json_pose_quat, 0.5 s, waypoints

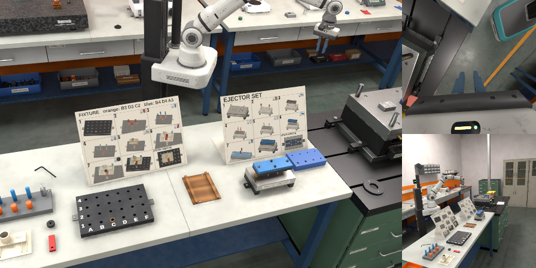R 707 52 325, 0 0 -100, -94 34 0, 20. Base. Camera 459 -1814 1150, -13 77 -63, 97 23 8
{"arm": {"position": [0.707, 0.052, 0.325], "rotation": [0.001, -0.573, 0.819, 0.000], "gripper": 0.020}, "base": [0.000, 0.000, 0.000]}

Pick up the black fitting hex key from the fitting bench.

{"arm": {"position": [0.708, 0.049, 0.324], "rotation": [-0.001, -0.570, 0.821, 0.000]}, "base": [-0.032, 0.005, -0.053]}
